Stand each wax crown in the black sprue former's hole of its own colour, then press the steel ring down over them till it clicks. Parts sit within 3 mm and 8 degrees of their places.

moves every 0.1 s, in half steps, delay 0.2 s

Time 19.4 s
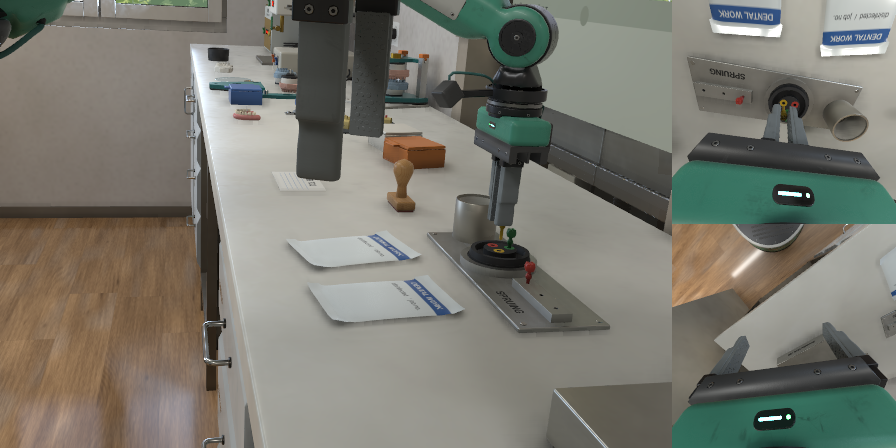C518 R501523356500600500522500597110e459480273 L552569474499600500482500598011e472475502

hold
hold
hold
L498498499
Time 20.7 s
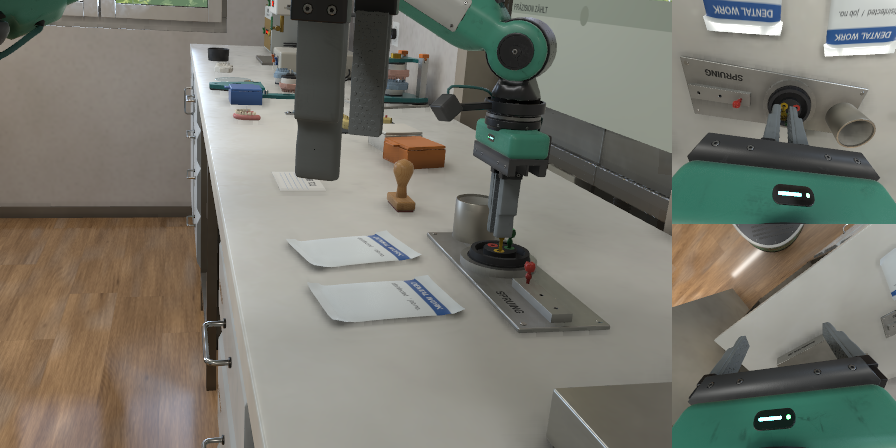C518 R501523356500600500522500597110e459480273 L553572474500600500482500598011e473476502

L496502500
L496498500
L496494500
L496492500
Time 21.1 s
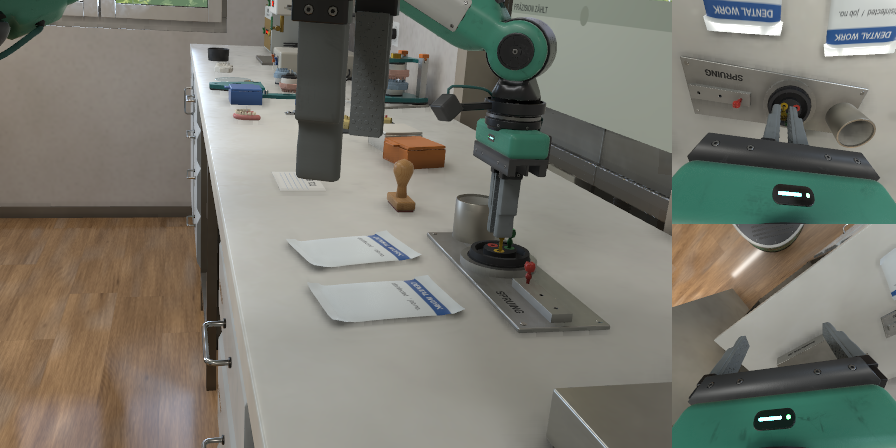C518 R501523356500600500522500597110e459480273 L553572474500600500482500598011e473476502

L496490498
hold
hold
hold
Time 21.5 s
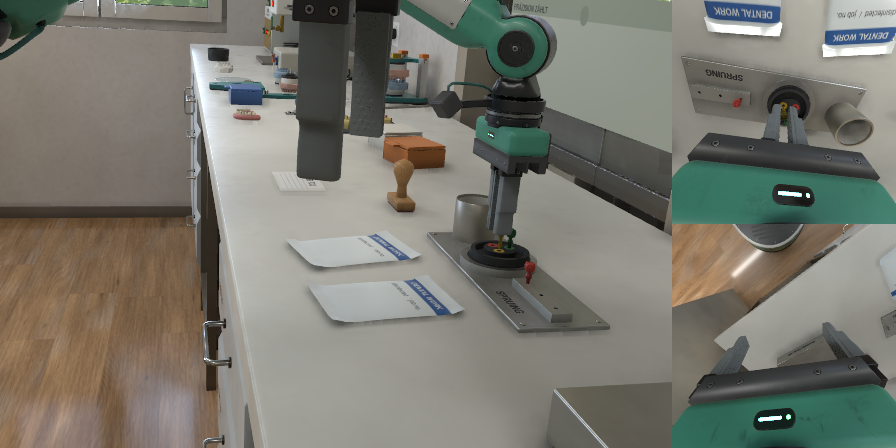C518 R501523356500600500522500597110e459480273 L552571474500600500482500598011e472476502

L498498499
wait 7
L496498498
L496500498
L496504498
L498506499
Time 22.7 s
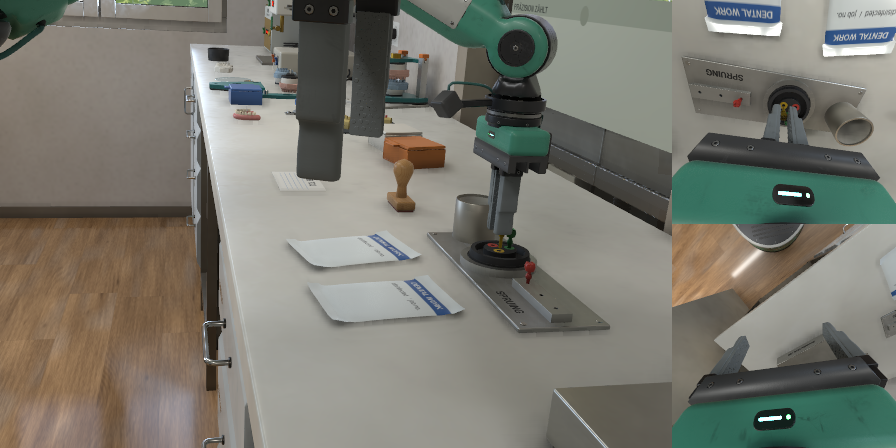C518 R501523356500600500522500597110e459480273 L552571474500600500482500598011e472476502

L498506499
hold
L496500498
hold
